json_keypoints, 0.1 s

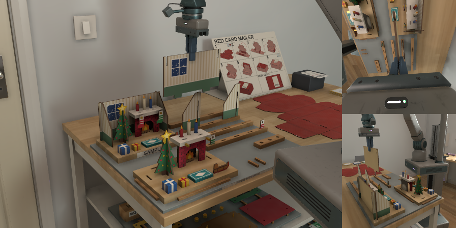R 544 322 291, 0 0 -100, 95 32 0, 3. Camera -577 711 549, 90 -26 -36, -27 -96 1
{"arm": {"points": [543.8, 321.6, 411.4, 533.2, 318.0, 291.4, 555.0, 325.5, 291.4]}}

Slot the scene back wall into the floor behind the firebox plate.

{"arm": {"points": [498.6, 348.6, 396.3, 489.1, 345.7, 276.3, 508.2, 352.2, 276.3]}}
